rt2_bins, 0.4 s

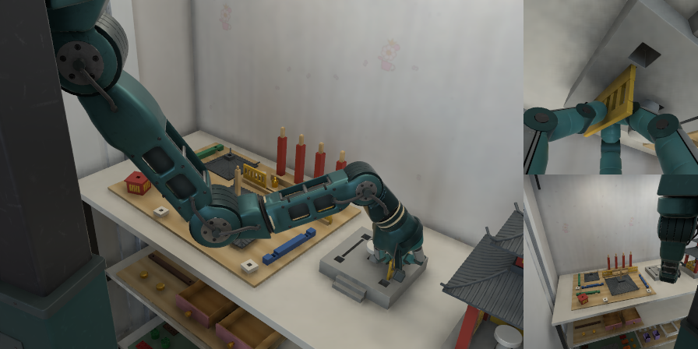R 408 -443 71, 49 -2 -87, 22 97 10, 1, tips 0 -13 151, 5 3 153, -6 3 153. Base. Camera -465 -523 732, 79 36 -50, 42 -91 2

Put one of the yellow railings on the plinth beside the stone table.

0 127 129 126 128 125 128 252 128 128 128 128 128 128 128 128 128 128 128 128
